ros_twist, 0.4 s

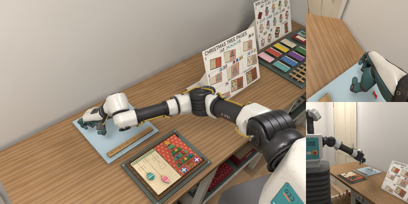R 421 -615 72, 0 1 -100, 77 -64 0, 28, tips 16 17 107, 16 76 108, 6 44 74, -10 40 66, -22 39 59. Base. Camera 516 134 1008, -30 -64 -71, -94 34 9

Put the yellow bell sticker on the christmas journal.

twist: {linear: {x: -0.072, y: -0.209, z: -0.002}, angular: {x: 0.00, y: -0.01, z: -0.73}}
gripper: {position: 0.028}
thumb: {thumb_x: 0.000, thumb_y: 0.000, thumb_z: 0.000}
index: {index_x: 0.000, index_y: 0.000, index_z: 0.000}
middle: {middle_x: 0.000, middle_y: 0.000, middle_z: 0.000}
ring: {ring_x: 0.000, ring_y: 0.000, ring_z: 0.000}
little: {little_x: 0.000, little_y: 0.000, little_z: 0.000}
cmd_vel: {linear: {x: 0.000, y: 0.000}, angular: {z: 0.000}}
